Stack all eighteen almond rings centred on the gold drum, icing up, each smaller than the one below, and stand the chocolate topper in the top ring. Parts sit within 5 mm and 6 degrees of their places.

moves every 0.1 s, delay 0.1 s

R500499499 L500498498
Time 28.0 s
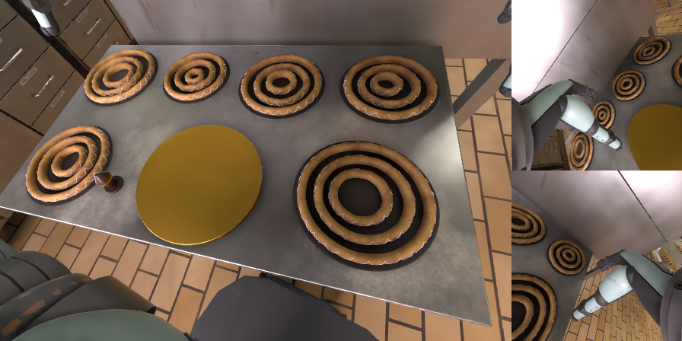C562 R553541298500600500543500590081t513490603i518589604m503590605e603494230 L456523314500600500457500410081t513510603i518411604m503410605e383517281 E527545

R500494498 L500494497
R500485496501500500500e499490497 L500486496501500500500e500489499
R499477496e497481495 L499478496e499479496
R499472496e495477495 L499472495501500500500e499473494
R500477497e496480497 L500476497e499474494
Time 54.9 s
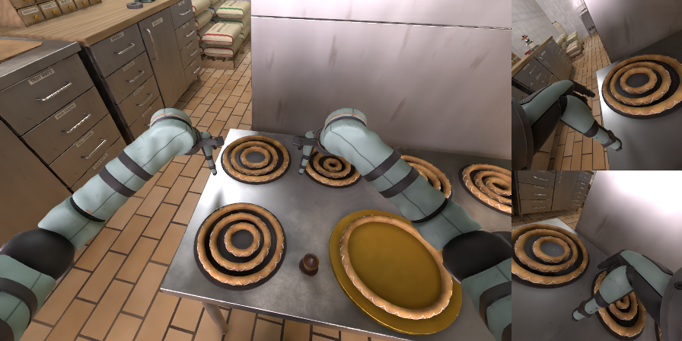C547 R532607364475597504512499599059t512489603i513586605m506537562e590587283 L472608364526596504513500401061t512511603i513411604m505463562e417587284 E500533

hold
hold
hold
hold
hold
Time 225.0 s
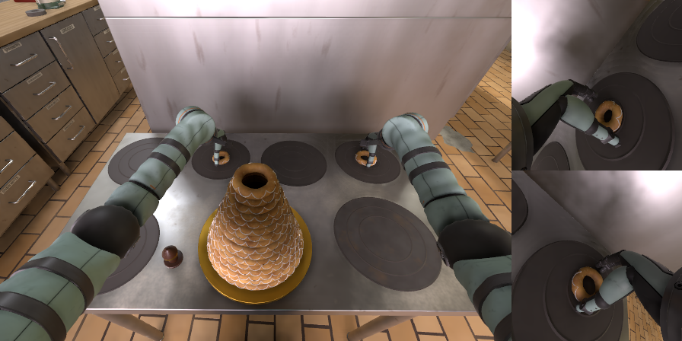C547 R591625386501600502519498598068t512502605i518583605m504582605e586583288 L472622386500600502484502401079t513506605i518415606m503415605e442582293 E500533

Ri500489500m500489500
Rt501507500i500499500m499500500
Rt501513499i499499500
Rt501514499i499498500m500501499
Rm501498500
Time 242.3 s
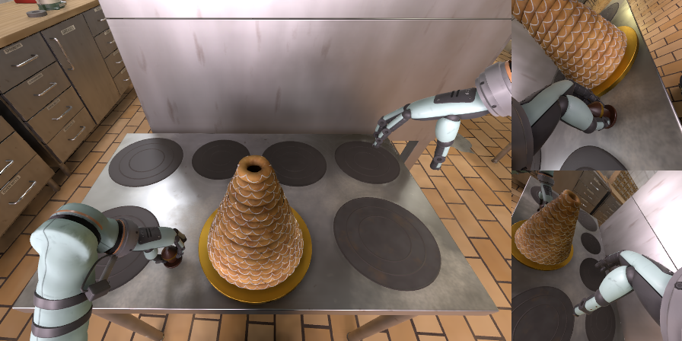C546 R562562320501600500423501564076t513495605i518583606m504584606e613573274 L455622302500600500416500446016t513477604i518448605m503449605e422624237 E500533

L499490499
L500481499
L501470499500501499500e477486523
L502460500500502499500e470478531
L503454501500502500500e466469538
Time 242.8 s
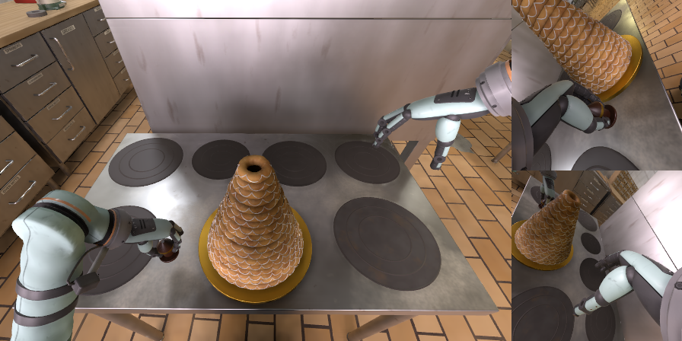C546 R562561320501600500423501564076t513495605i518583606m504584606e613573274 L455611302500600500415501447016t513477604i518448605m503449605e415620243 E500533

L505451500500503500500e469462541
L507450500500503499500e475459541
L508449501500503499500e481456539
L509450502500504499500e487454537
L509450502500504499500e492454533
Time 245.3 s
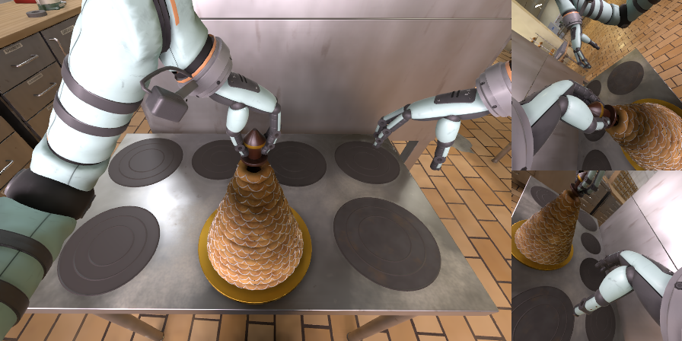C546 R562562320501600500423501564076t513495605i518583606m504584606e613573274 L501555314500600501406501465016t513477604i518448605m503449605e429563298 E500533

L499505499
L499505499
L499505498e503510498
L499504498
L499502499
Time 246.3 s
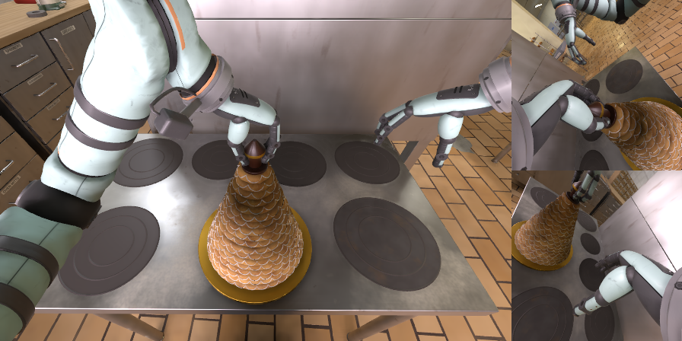C546 R562559320501600500423501564076t513495605i518583606m504584606e614571274 L501559314501600501406501465017t513477604i518448605m503449605e430568297 E500533

R499467498e500473508 Lt500501500i500498500m500498500
R499471498 Lt500502500i500497500m500497500
R499479499 L499498499t500503500i500497500m500497500
R499488499 L499497499t500508500i500490500m500489500
Lt500513500i500486500m500485500
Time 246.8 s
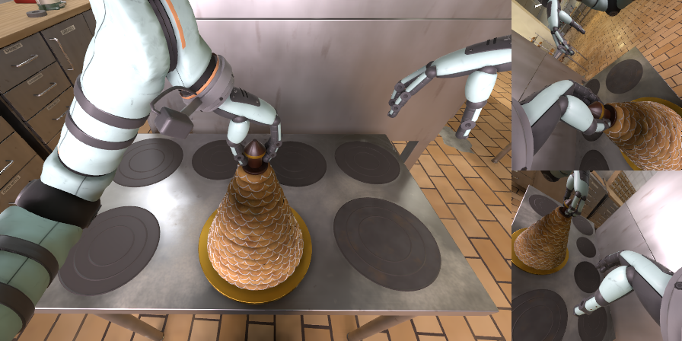C546 R562546320501600500423501564076t513495605i518583606m504584606e615558276 L501558314501600501406501465023t512481604i518445605m503445605e430568297 E500533

Lt500512500i500486500m500485500
L499497499t500507500
L499493498m501496500
L499489498
L499484499
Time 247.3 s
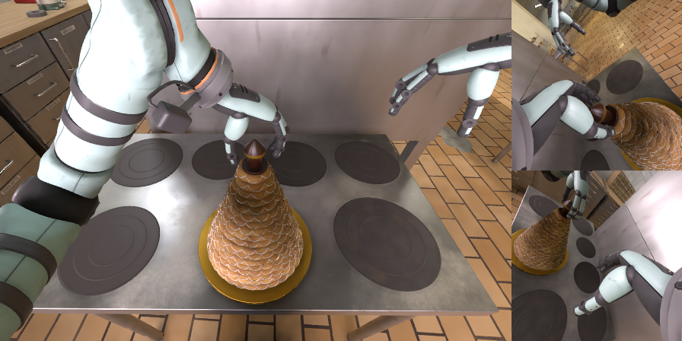C546 R562545320501600500423501564076t513495605i518583606m504584606e615557276 L501557314500600501406501465051t512493604i518429605m503429605e430566297 E500533

L497478499
L491472500500498500500e495478503
L481470501500495500500e487477501
L466480502500492500500e473486495
L454492503500491500500e463498489
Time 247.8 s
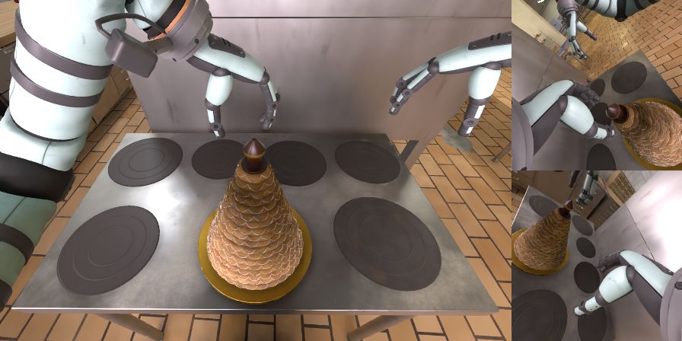C547 R562545320501600500423501564076t513495605i518583606m504584606e615557276 L495544314500600501408500460052t512493604i518429605m504429605e426555299 E500533

L449498503500491500500e460503486
L449500503500490500500e460503483
L450500504499490500500e462503481
L450499504499490501500e465503480
L450500504500491501500e469505479
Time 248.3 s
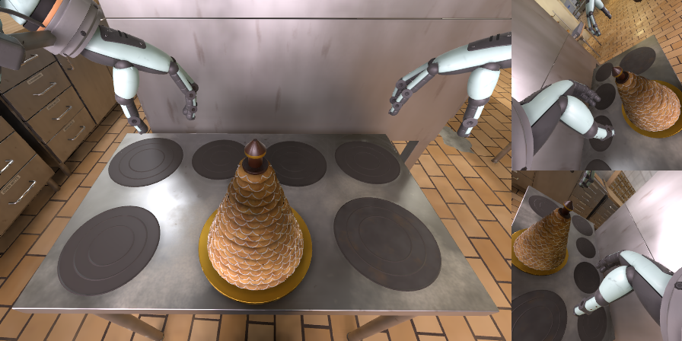C546 R562545320501600500423501564076t513495605i518583606m504584606e615557276 L467543317501600500417501444052t512493604i518429605m504429605e404555290 E500533

L451501504500492501500e472506478
L452502503500495501500e475506478
L456502503500497501500e480507481
L467501503e487506487
L478501502e493504492
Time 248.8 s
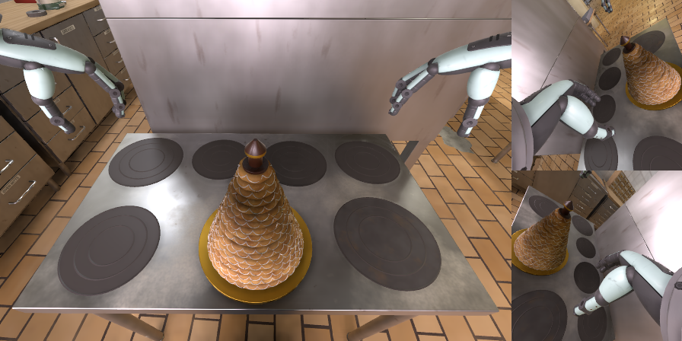C546 R562545320501600500423501564076t513495605i518583606m504584606e615557277 L442545319500600501424501435052t512493604i518429605m504429605e389558278 E500533

L489500500
hold
hold
hold
hold
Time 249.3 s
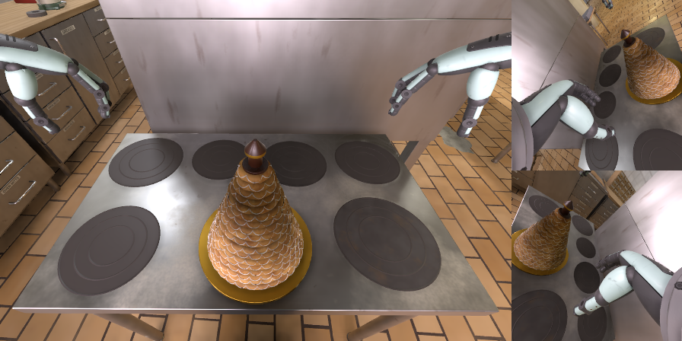C546 R562545320501600500423501564076t513495605i518583606m504584606e615557277 L438545320500600500424500435052t512493604i518429605m504429605e387558275 E500533

hold
hold
L501499499
hold
hold
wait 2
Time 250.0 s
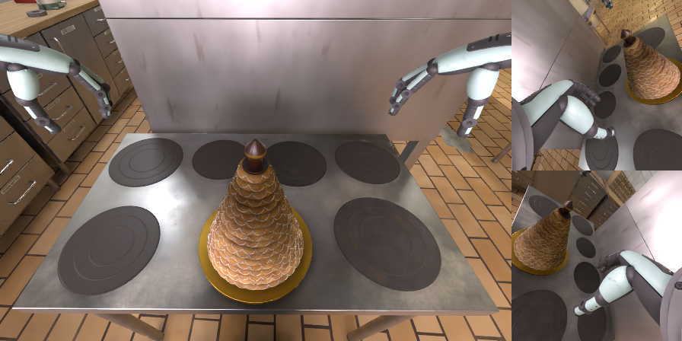C546 R562545320501600500423501564076t513495605i518583606m504584606e615557277 L438545320500600500424500435052t512493604i518429605m504429605e387558275 E500533

hold
hold
hold
hold
hold
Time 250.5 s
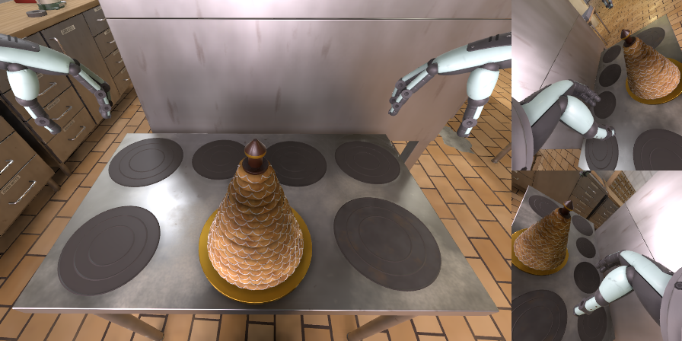C546 R562545320501600500423501564076t513495605i518583606m504584606e615557277 L438545320500600500424500435052t512493604i518429605m504429605e387558275 E500533

done
